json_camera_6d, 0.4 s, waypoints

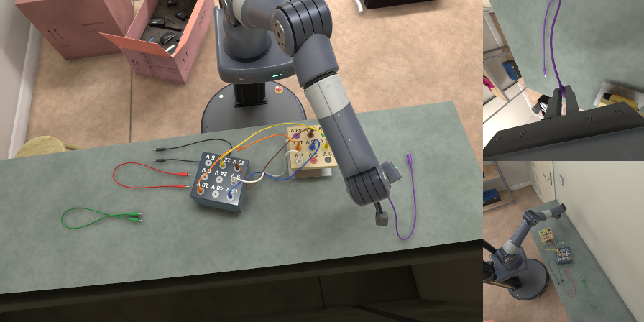R 352 43 817, 46 -2 89, -76 51 41, 10. Base. Camera 968, -8 -36 -93
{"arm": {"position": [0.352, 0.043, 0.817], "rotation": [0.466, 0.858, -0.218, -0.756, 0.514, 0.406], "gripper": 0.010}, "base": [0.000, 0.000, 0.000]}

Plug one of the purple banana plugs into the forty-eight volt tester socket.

{"arm": {"position": [0.292, 0.072, 0.729], "rotation": [0.458, 0.675, -0.579, -0.616, 0.710, 0.340], "gripper": 0.000}, "base": [0.000, 0.000, 0.000]}
